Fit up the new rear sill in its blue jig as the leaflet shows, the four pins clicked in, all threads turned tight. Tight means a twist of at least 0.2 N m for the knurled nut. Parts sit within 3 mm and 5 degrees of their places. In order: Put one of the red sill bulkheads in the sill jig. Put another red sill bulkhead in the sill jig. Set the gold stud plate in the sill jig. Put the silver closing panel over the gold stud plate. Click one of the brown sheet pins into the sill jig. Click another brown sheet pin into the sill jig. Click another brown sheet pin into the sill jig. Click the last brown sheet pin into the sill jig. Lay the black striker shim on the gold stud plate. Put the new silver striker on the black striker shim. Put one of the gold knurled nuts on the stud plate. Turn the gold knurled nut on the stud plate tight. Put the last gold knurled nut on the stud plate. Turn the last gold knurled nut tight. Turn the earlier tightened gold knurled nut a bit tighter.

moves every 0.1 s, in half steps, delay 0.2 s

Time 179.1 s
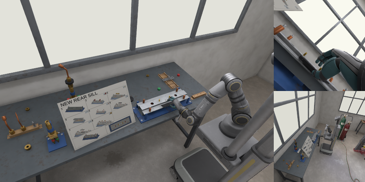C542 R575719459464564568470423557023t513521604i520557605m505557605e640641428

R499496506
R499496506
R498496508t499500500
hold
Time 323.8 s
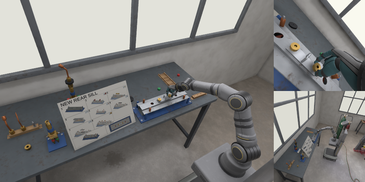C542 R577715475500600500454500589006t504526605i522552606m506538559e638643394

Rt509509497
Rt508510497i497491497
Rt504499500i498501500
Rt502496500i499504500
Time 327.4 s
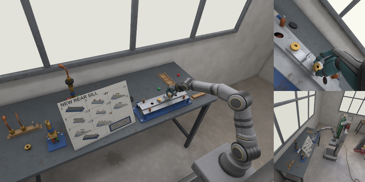C542 R577715475500600500455500589004t501528605i524551605m506538559e638643394

Rt510507498i494493497
R502500501t510508497i494493497
Rt510509498i495492498
Rt509510498i496491498
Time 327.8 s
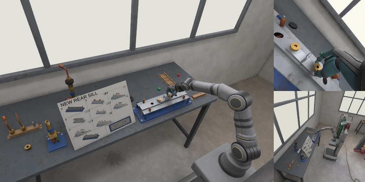C542 R577715475500600500454500589008t505525605i520554605m506538559e638643394

hold
Rt503499500i497501500
Rt502496499i498504499
R500500500t500496499i500504499
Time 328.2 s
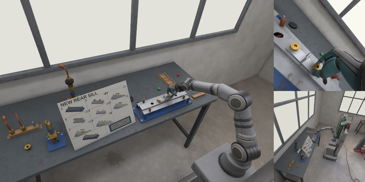C542 R577715475500600500454500589011t512523605i514556606m506538559e638643395

Rt495498500i505502500
Rt489501500i511499500
Rt486505500i513495500
Rt490507500i510493500
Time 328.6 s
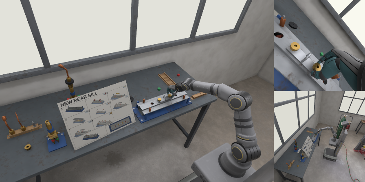C542 R577715475500600500454500589016t512520605i514560605m506538559e638643395

Rt497508500i504492500
Rt504510499i497491498
Rt508511499i495489498
Rt509507499i495493498
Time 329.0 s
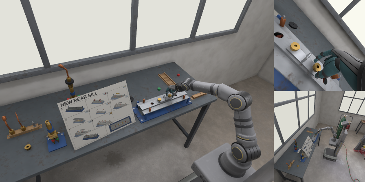C542 R577715475500600500454500589008t499525605i527554606m506538559e638643395

hold
Rt508506499i495494497
Rt509507498i495494497
Rt510507498i494494497
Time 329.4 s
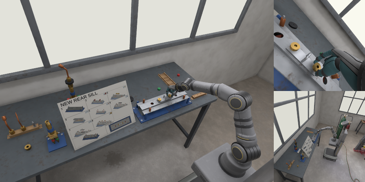C542 R577715475500600500455500589004t502527605i524551606m506538559e638643395

Rt511508498i494493498
Rt511508498i494492498
Ri495491497
Rt508510497
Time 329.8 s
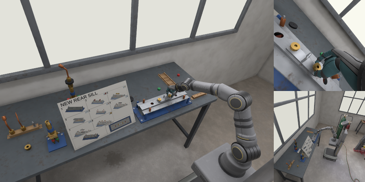C542 R577715475500600500454500589008t506525605i519554606m506538559e638643395

Rt504500499i497500499
Rt503497500i499503500
Rt501496500i499504500
Rt497498500i503503500
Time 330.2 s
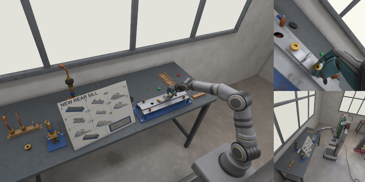C542 R577715475500600500454500589011t512523605i513556605m506538559e638643395

Rt491500500i509500500
Rt487504500i513496500
Rt487506500i512494500
Rt493508499i506493499
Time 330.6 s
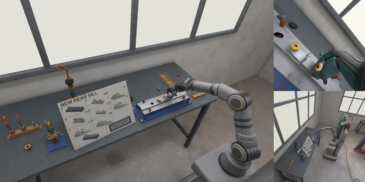C542 R577715475500600500454500589016t511520605i516560606m506538559e638643395

Rt501510499i499491499
Rt507511499i495490498
Rt510507499i495492498
hold
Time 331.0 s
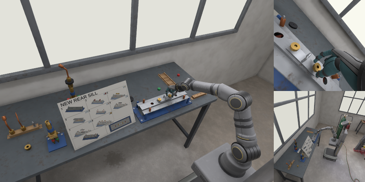C542 R577715475500600500454500589005t499527605i526552605m506538559e638643395

Ri495493498
Rt509506499i495494498
Rt510507499i494494498
Rt511507498i494493497
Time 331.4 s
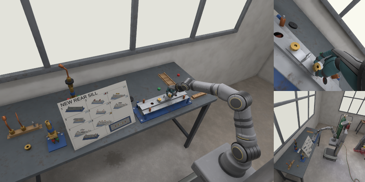C542 R577715475500600500454500589004t502527605i524551605m506538559e638643395

Rt511508498i494493497
Rt511509497i495492497
Ri496491497
Rt505501500i497500500
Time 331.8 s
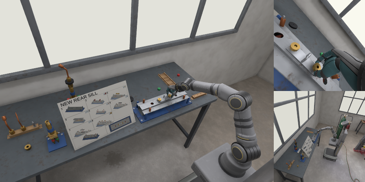C542 R577715475500600500454500589009t507524605i518555606m506538559e638643395

Rt503499500i498502500
Rt502496500i499504500
Rt499497499i501503499
Rt493499500i506501500
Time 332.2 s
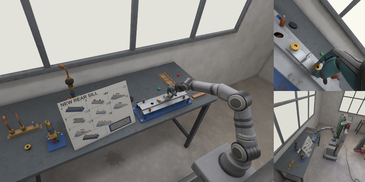C542 R577715475500600500454500589012t513522605i513557606m506538559e638643395

Rt488502500i511498500
Rt486506500i513495500
Rt491507500i509493500
Rt498509499i502492499
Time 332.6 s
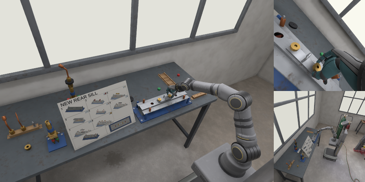C542 R577715475500600500454500589016t508520605i518559606m506538559e638643395

Rt505511499i496490498
Rt508511499i494489498
Rt509507499i496493498
Rt509506499i496493498
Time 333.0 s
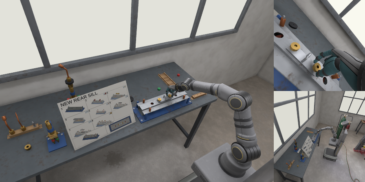C542 R577715475500600500454500589004t500528605i525551605m506538559e638643395

Rt509506499i495494498
Rt510506498i495494497
Rt510507498i494494497
Rt511508498i494493497
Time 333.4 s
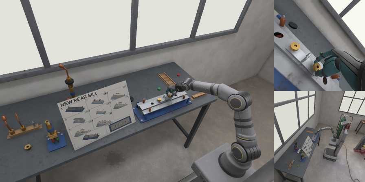C542 R577715475500600500454500589005t502527605i523552606m506538559e638643395

Rt510509498i494492498
Rt510510497
Ri497490497
Rt504500499i498501499
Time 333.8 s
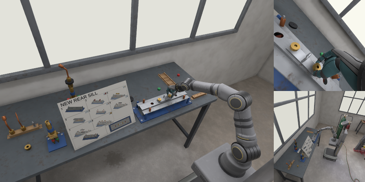C542 R577715475500600500454500589010t508524605i516555606m506538559e638643395

Rt503497500i499504500
Rt501496500i500504500
Rt496498500i504502500
Rt490500500i510499500
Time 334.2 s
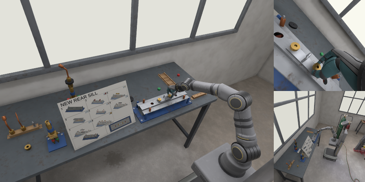C542 R577715475500600500454500589013t513522605i513558605m506538559e638643395

Rt486504500i513496500
Rt488506500i512494500
Rt495508499i505493499
Rt503510499i498491498
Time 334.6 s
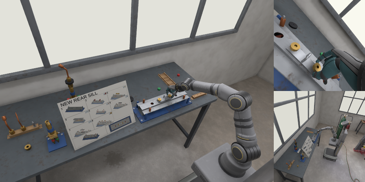C542 R577715475500600500454500589015t505521605i521559606m506538559e638643395

Rt507511499i494489498
Rt509507500
Ri495493498
Rt508507499
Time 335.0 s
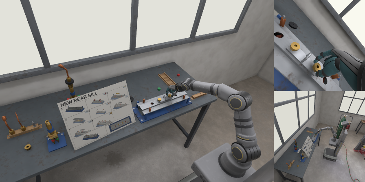C542 R577715475500600500455500589004t501528605i525551605m506538559e638643395

Rt509507498i495494497
Rt510507498i494494497
Rt511507498i494493497
Rt511508498i494492498
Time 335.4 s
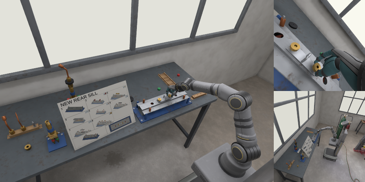C542 R577715475500600500454500589005t503527605i523552606m506538559e638643395

R502500501t510509497i495491497
Rt509510497
Rt505501500i497500500
Rt503498500i499503500
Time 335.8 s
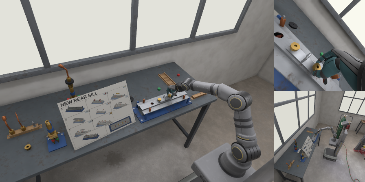C542 R577715475500600500454500589010t509524605i516556606m506538559e638643395

Rt502496500i499504500
Rt498497499i502503499
Rt492499500i507501500
Rt487503500i512497500
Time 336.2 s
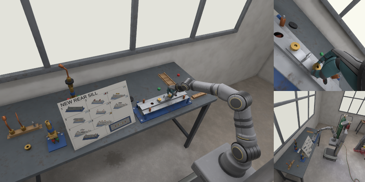C542 R577715475500600500454500589014t514521605i513559606m506538559e638643395

Rt487506500i513494500
Rt492508500i508493500
Rt500509499i501492499
Rt506511499i495490498
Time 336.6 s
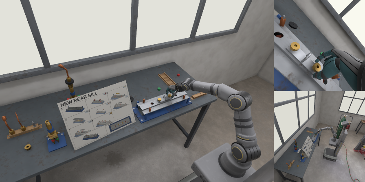C542 R577715475500600500454500589013t502522605i524557606m506538559e638643395

Rt508511498i494490497
Rt508507499i495493498
Rt508506499
Rt509506499i495493498
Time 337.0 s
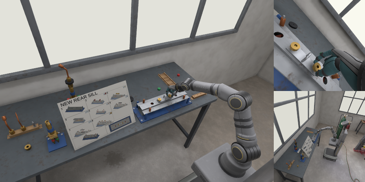C542 R577715475500600500455500589004t501528605i525551605m506538559e638643395

Rt510506499i495493498
Rt511507498i494493497
Rt511508498i494493497
Rt510509497i494492497
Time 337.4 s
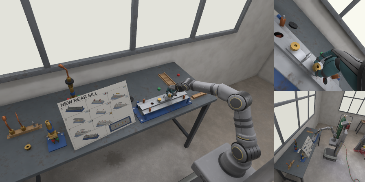C542 R577715475500600500454500589006t503526605i522553606m506538559e638643395

Rt509510497i495491497
Rt508511497
Rt504499500i498501500
Rt502497500i499504500
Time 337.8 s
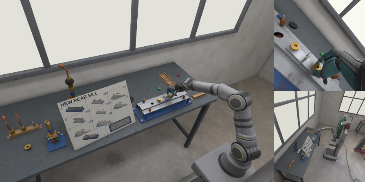C542 R577715475500600500454500589011t510523605i515556606m506538559e638643395

Rt500497500i501504500
Rt495498500i506502500
Rt489501500i511499500
Rt486505500i513495500
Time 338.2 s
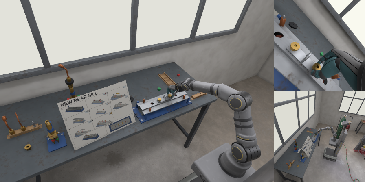C542 R577715475500600500454500589015t514521605i512559606m506538559e638643395

Rt489507499i509493499
Rt496508499i503492499
Rt504510499i497491498
Rt508511499i495490498
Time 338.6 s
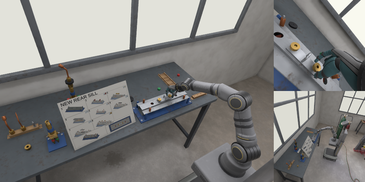C542 R577715475500600500454500589011t500523605i526556606m506538559e638643395

Rt509507500
Ri495493498
Rt509507499
Rt509507498i494494497
Rt510507498i494493497
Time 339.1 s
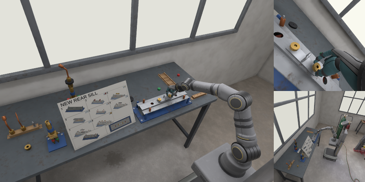C542 R577715475500600500455500589004t502527605i524551605m506538559e638643395

Rt511507497i494493497
Rt511508498i495492498
Rt510510497i495491497
hold
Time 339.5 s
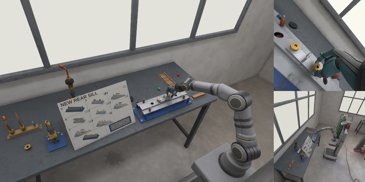C542 R577715475500600500454500589009t506525605i519555605m506538559e638643395

R500500500t504500500i496500500
Rt503497500i499503500
Rt502496500i500504500
Rt498498500i504503500
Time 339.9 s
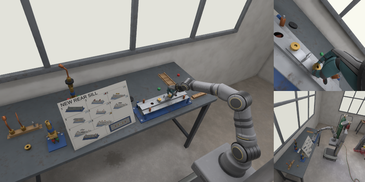C542 R577715475500600500454500589011t512523605i513556605m506538559e638643395

Rt491500500i508500500
Rt486504500i512496500
Rt487506500i512494500
Rt494508499i507493499
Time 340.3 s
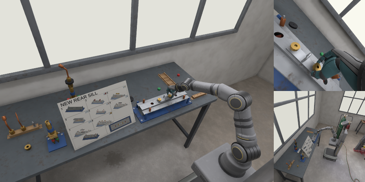C542 R577715475500600500454500589016t511520605i516560606m506538559e638643395

Rt502510499i500491499
Rt507511499i495489498
Rt509508499i494492498
hold
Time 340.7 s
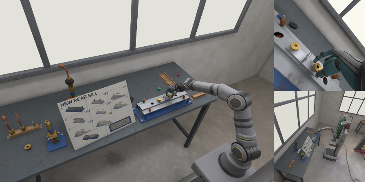C542 R577715475500600500454500589005t500527605i527552605m506538559e638643395

Rt508507499
Rt509507499i495494498
Rt510507498i494494497
Rt511507498i494494497
